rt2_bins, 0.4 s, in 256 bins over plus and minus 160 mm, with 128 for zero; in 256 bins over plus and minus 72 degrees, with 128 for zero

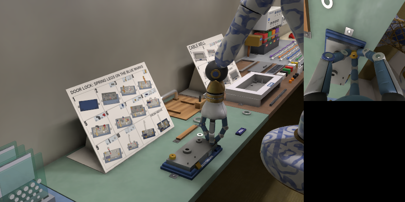R 400 12 872, 1 0 -100, -94 35 -1, 16, tips 0 -17 147, 13 7 146, -13 9 147. Base. Camera 136 1042 1426, 41 -84 -36, -90 -43 -2

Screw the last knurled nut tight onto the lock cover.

0 128 128 128 128 128 56 254 128 129 127 126 127 127 129 126 126 128 128 128
